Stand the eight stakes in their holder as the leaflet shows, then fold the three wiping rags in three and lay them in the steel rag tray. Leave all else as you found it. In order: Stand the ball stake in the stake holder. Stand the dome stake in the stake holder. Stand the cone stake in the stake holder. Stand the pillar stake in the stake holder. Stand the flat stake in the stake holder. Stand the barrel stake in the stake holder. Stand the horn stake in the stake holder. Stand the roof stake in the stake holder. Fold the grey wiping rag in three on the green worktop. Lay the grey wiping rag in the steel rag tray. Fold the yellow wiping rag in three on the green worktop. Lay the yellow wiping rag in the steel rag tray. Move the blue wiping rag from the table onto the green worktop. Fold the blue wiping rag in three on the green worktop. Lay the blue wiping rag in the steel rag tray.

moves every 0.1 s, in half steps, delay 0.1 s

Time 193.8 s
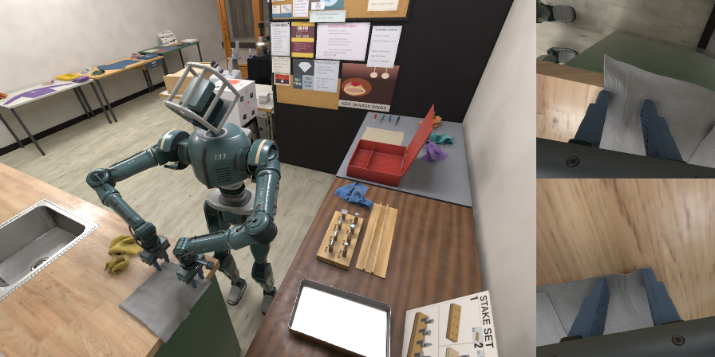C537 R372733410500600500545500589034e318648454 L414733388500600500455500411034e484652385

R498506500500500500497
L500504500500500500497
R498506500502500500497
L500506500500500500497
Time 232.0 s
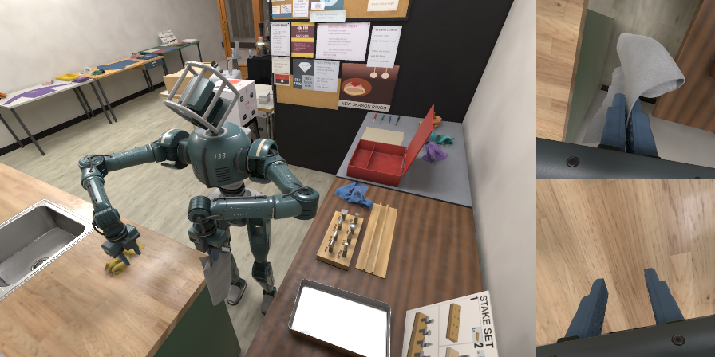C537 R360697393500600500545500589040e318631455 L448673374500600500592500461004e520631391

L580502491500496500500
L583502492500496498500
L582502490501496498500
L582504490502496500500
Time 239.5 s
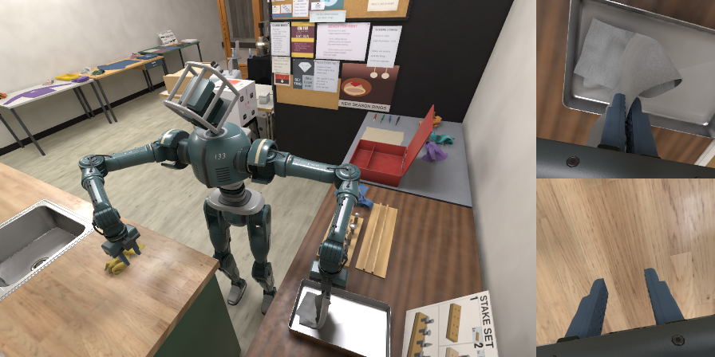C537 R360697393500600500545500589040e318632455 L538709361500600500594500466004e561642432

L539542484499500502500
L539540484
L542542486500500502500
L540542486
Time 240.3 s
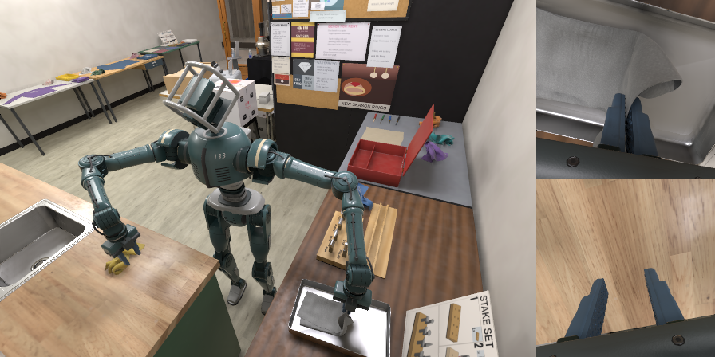C537 R360696393500600500545500589040e318631455 L555728355496600501594504467004e558645425

L536540487
L534536488500500502500
L530532489
L526528489500500502500
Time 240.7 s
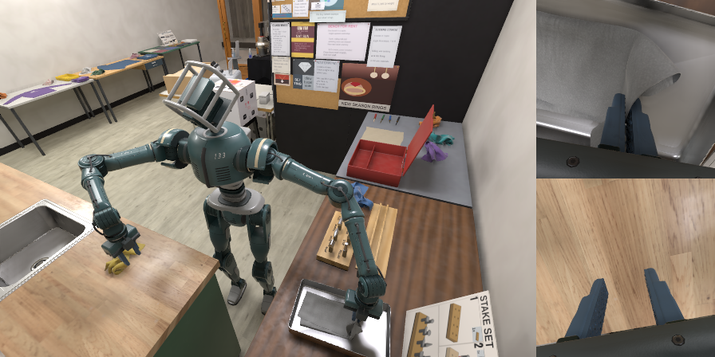C537 R360697393500600500545500589040e318631455 L563736353493600503594508466004e553648418

L522524490500500502500
L519522493500500502500
L515518494
L513514495500498502500
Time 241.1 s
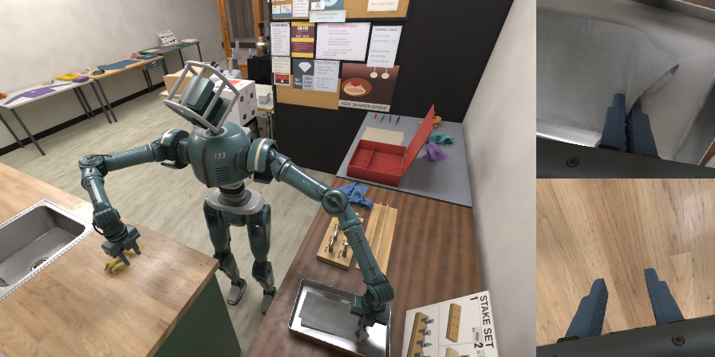C537 R360697393500600500545500589040e318631455 L568742351491600503594510466004e548654413

L509512496
L505510497
hold
hold
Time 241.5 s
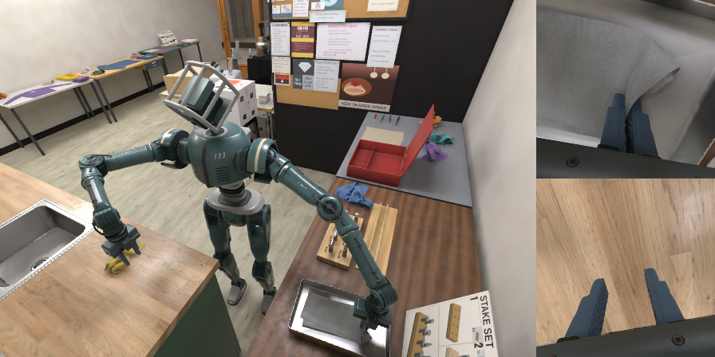C537 R360697393500600500545500589040e318631455 L569744350490599503594511467004e544658410

hold
R495498505500500500503 L504496499500500498524
R488498511 L508492498
R481494515 L510486498499500496500
R478494520 L509482496499500494500
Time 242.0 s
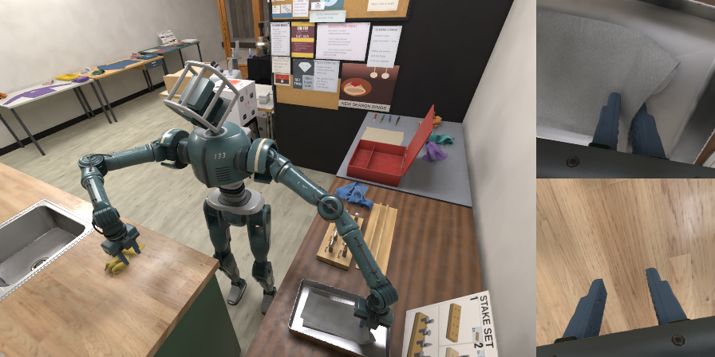C537 R359696394500600500545500589043e317631457 L570743350491600503594510467018e544658410

R471492526 L512476497499500494500
R466490531 L510470498497500495500
R463488534 L504464499497500495500
R461490534 L498460500499500494500
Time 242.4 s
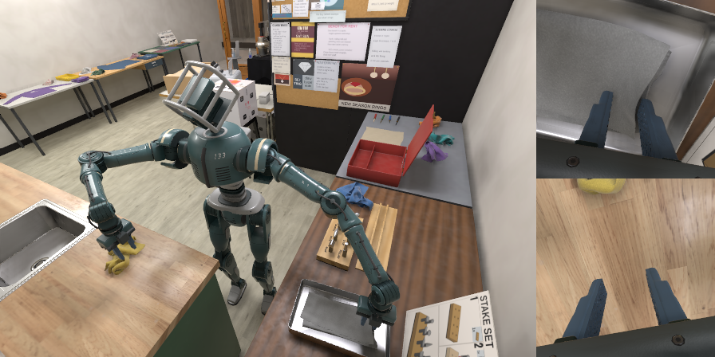C537 R352695399500600500545500589043e313631464 L573738349495600502594505467028e547653412

R460490537 L494454501499500496500
R461490536 L490450502499500496500
R461488534 L483448506
R461488534 L476450510
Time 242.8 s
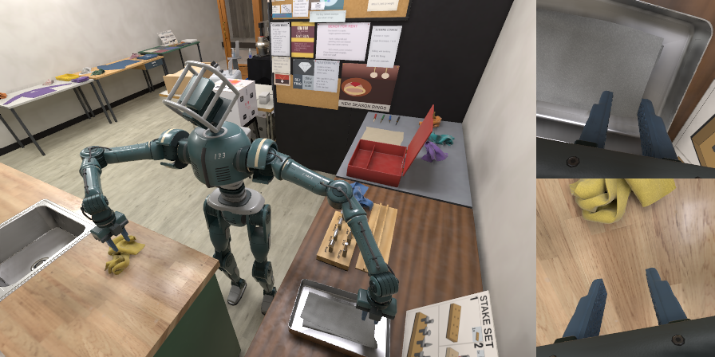C537 R342692408500600500545500589043e307632477 L571726350500600500594500467028e554646419

R459490535 L470454511500500500500
R461490534e491498547 L464458513
R461490534e493496547 L460458514
R461488536 L461458516
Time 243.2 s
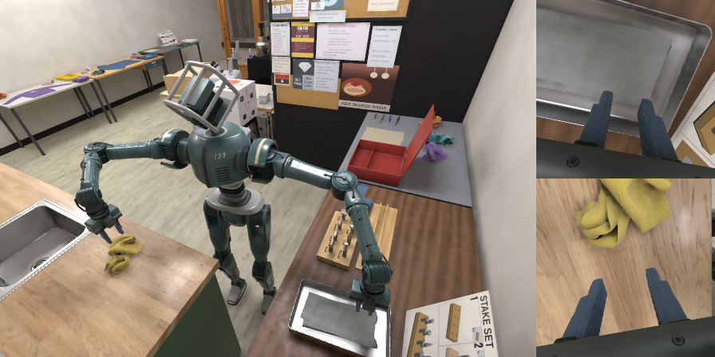C537 R333689416500600500545501589043e305632488 L564716352500600500594500467028e558643426

R461488536 L463458515
R461490534 L462458513
R461490534 L462460513
R462490532 L464462513
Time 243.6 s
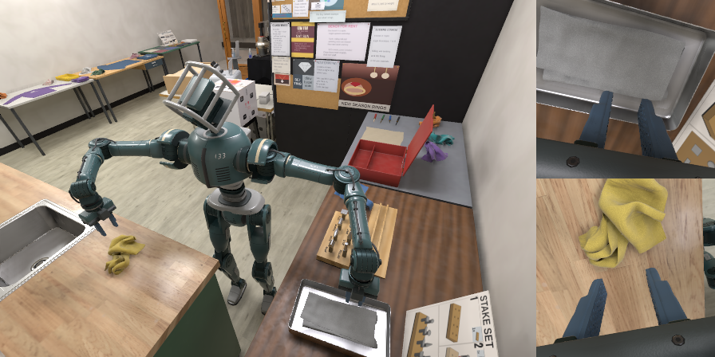C537 R325687422499600500545500589043e304633495 L557708355500600500594500467028e560642429

R466492529 L468464512
R469492526 L472468511
R474494521 L476476510
R481494517 L481480507
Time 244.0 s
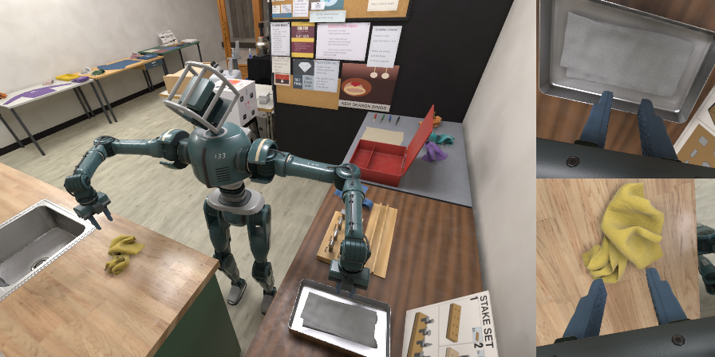C537 R317685429499600500545500589043e304635505 L549699358500600500594500467028e561641432

R486496512500500498500 L486486503
R492498508 L490490502
R495500505
hold
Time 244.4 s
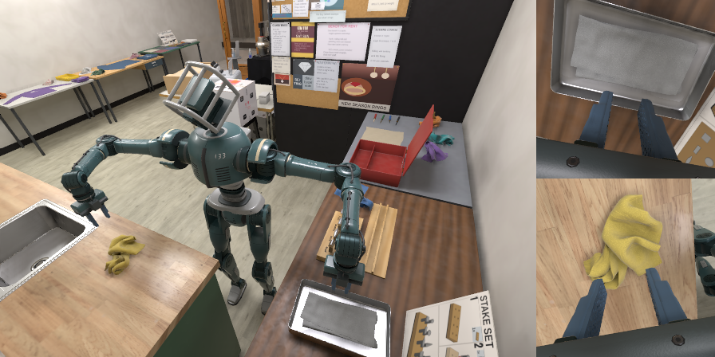C537 R314684432500600500545500589043e304636507 L546696358500600500594500467028e561641432

hold
hold
B500499500
B499497500
B499494500
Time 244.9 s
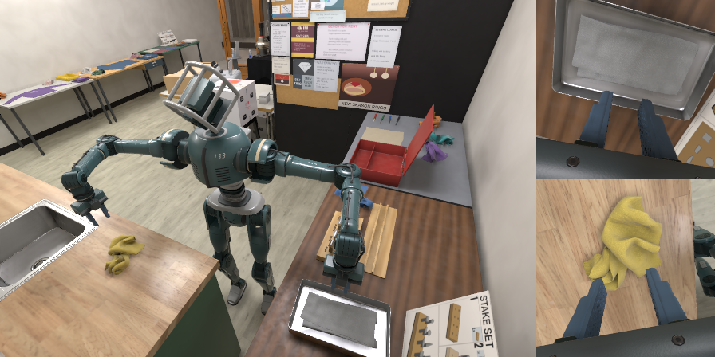C537 R314684432500600500545500589043e304636507 L546696358500600500594500467028e561641432

R500500500 B499493500
B499492500
L500500500 B499493500
B499496500
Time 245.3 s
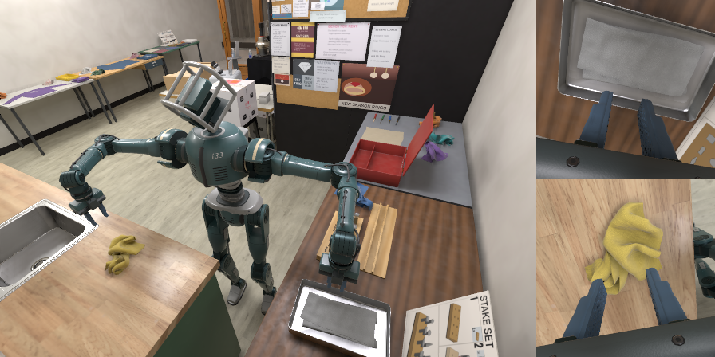C537 R311684433500600500545500589043e301636509 L543696360500600500594500467028e559641433

hold
hold
hold
hold
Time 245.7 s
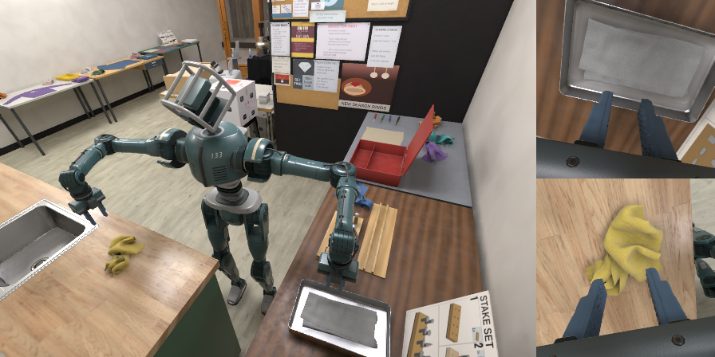C537 R310684434500600500545500589043e301636509 L542696360500600500594500467028e558641434

hold
hold
hold
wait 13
R497502505 L490500502500502500514
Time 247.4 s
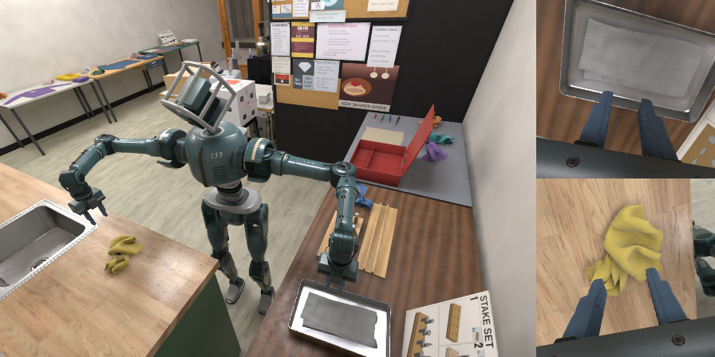C537 R310684434500600500545500589043e301636509 L542696360500600500594500467028e558641434

R493506512 L481498505500506502500
R486510520 L471496507499508502500
R483512525 L463496509499510502500
R482514527 L457496510499510502500
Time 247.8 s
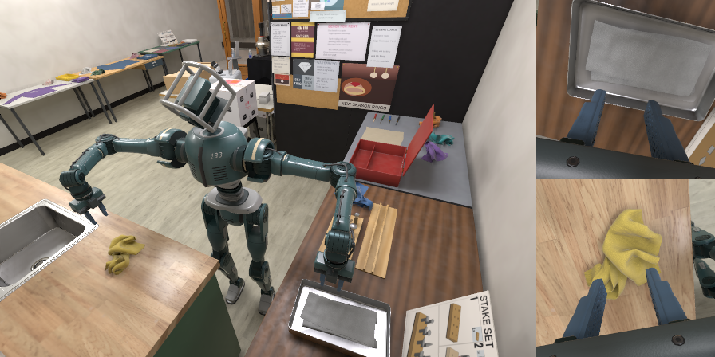C537 R308686437500600500545500589043e301638513 L537696361499600499593501462042e558640434

R480514528 L449496510499512504500
R480514528 L439494513499516504500
R482514527 L432492515499518504500
R482514529 L424492517498520507500
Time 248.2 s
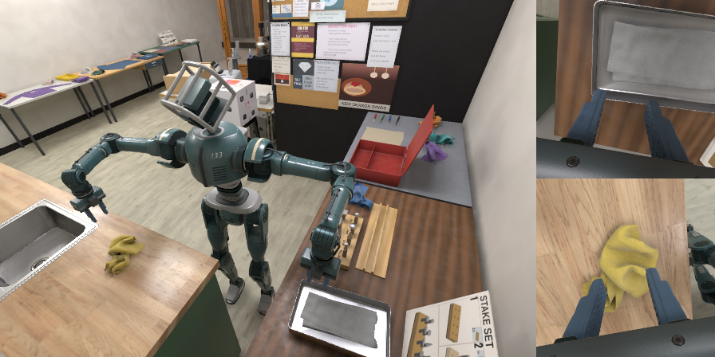C537 R304689443500600500545500589043e302640520 L525694364496600499588502452042e557640433

R482514529 L418492518498522507500
R483512525 L413492521498522507500
R485512522 L409492522498524509500
R488508517 L408490520500524508500
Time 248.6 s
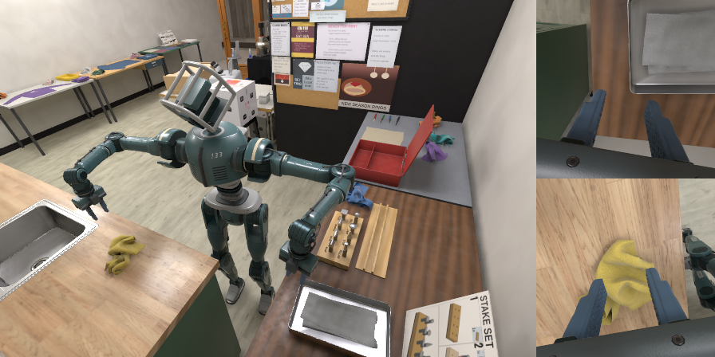C537 R300692449500600500545500589043e304641525 L506693367491600497579505438042e555641429

R492506510 L408490520499524506500
R495502505 L409492522498524507500
L407492523498524507500e476494459
R500500500 L409492522498524507500e468494454
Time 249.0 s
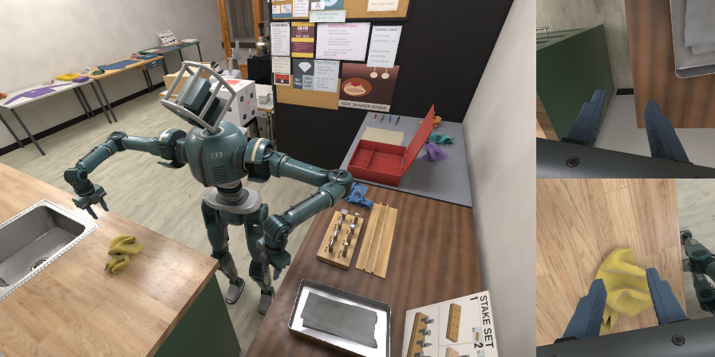C537 R298693451500600500545500589043e304642527 L488691371486599498567508426042e551641422

L409492522498524509500e464498453
L410496526498524509500e462500456
L411500530498524507500e458500455
L414506535498524507500e459502457
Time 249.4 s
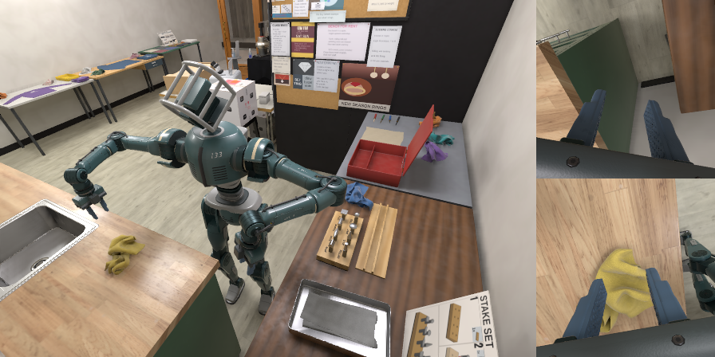C537 R298693451500600500545500589043e304641527 L467690376481598499552510415042e544640412

L415510539498522507500e455504459
L415512539498522507500e451506460
L415512541498522507500e445506460
L417514541498522507500
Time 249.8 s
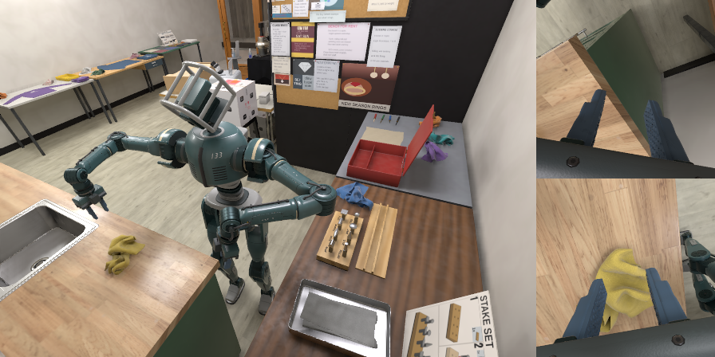C537 R298693451500600500545500589043e304642527 L445692385476597501533509406042e530641400

L418514543498522507500
L418514543499522506500
L415512541499522506500
L415514541498522507500e425508473
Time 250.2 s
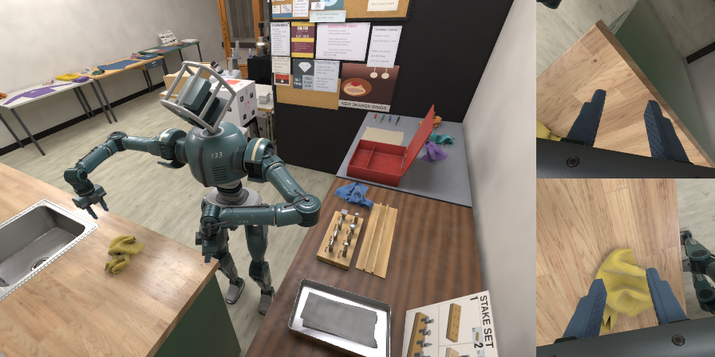C537 R298693451500600500545500589043e304642527 L429695393472596504518509402042e519643394

L415514541498522507500e420508476
L417514541498522507500e423514482
L417514541498522507500e421512486
L417512541498520507500
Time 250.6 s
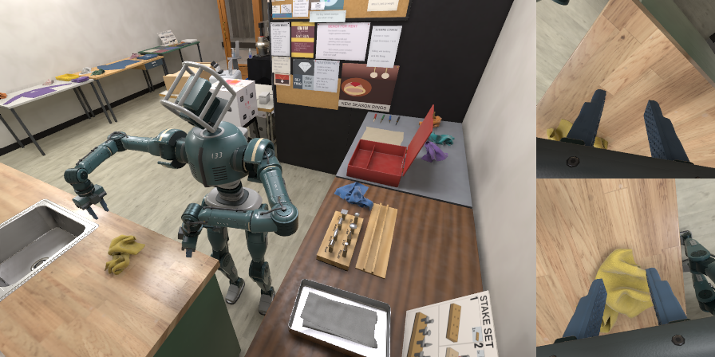C537 R298693451500600500545500589043e304642527 L409698402469595508501508400042e501646388

L418514543498520507500
L417514541498522507500
L419514540498522507500
L423512537498520507500
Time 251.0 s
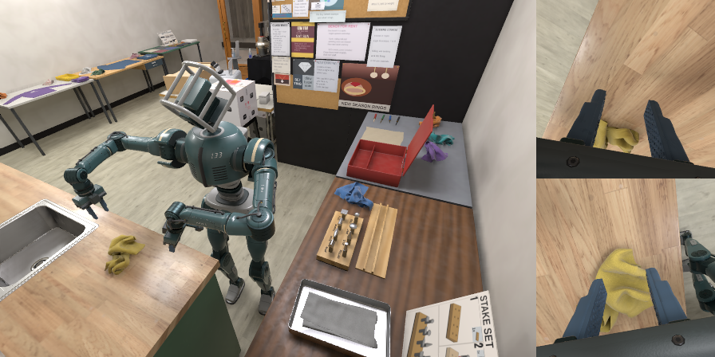C537 R298693451500600500545500589043e304642527 L390701411466593511484506401042e482649387

L428512536498518507500e432510515
L434510533498518507500e440504515
L439510529498516507500
L447508527499514504500
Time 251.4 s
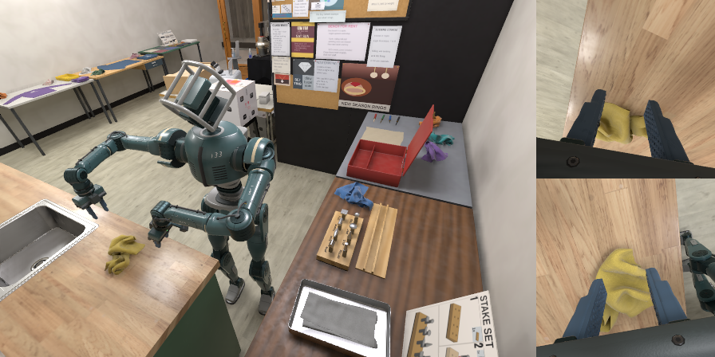C537 R298693451500600500545500589043e304641527 L374704419464592515469503405042e466651390

L452506524499512504500
L458506521499510504500
L463506517499510504500
L469504516499508502500
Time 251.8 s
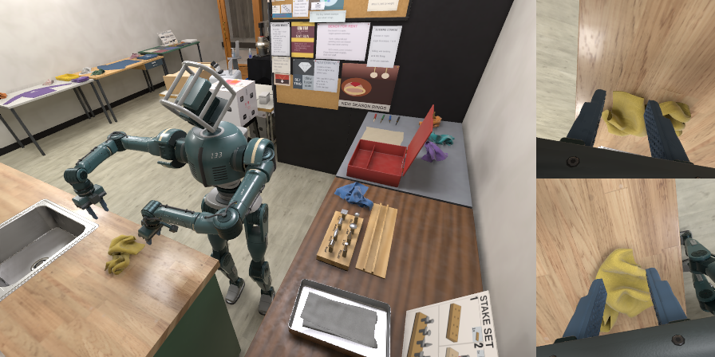C537 R298693451500600500545500589043e304642527 L362706424463591518459501409042e454654395

L474504512499506502500
L482504509499504502500
L487502505
L493500504500502500500
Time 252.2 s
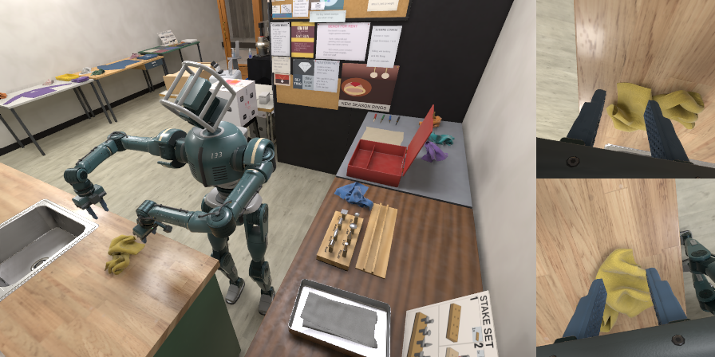C537 R298693451500600500545500589043e304642527 L357707427462591519455500411042e450655397

hold
hold
hold
R504502499500504500495 L505498495501500504518
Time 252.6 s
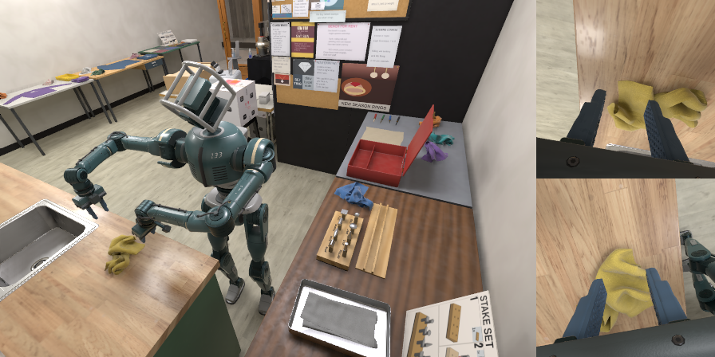C537 R298693451500600500545500589043e304642527 L356706427462591519455500411042e449655397

R509504496500510500500 L510494491503500505500
R515508494500514500500 L518490487506500509500
R519510493500518500500 L523486484507500513500
R524512490500524500500 L528484481508500517500e556508478
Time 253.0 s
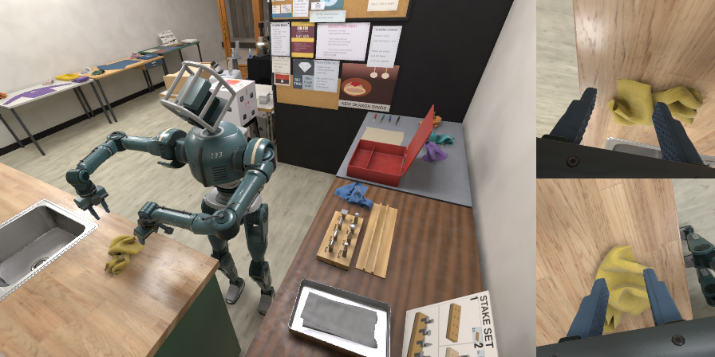C537 R300694450500600500553500585038e304642526 L359705425457588522455500411060e454656395

R528514487500530500500 L530482478508500517500
R530518487502532500500 L531480476510500516500
R532520488502534500500 L529480476510500516500
R532518488500534500500 L529480476508500517500
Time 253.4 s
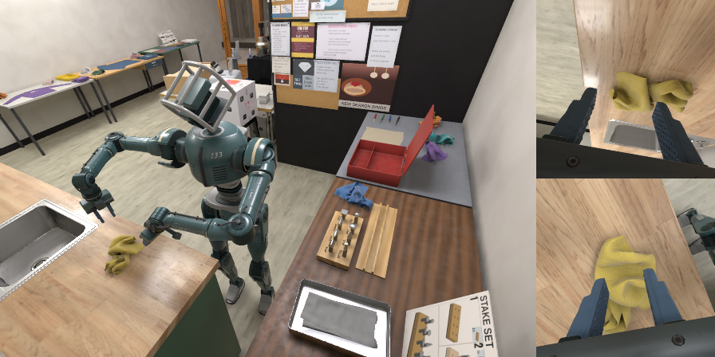C537 R307698448500600500571499571038e303641524 L366701420447580527455500411060e467658391

R534518488500534500500 L530482478509500518500
R534518488500536500500 L530480478511500518500
R534518486500536500500 L531480476510500516500
R532518486500534500500 L529480476508500517500
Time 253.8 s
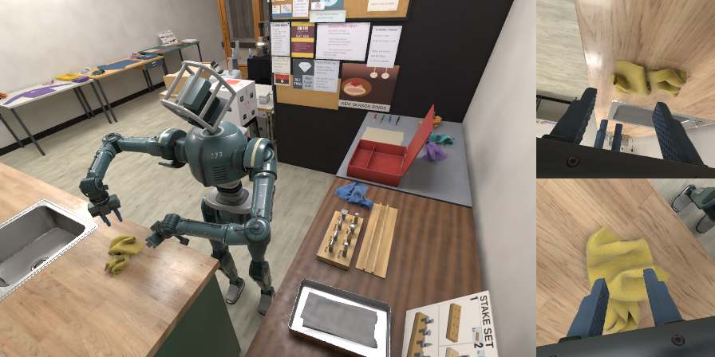C537 R315702445500600500587500549038e302641520 L373696415436570532455500411060e481663390

R532518486500534500500 L528482479508500517500
R532518488500536500500 L524484482508500515500
R532518488500536500500 L520488483507500511500
R532518488500534500500 L514490488506500507500
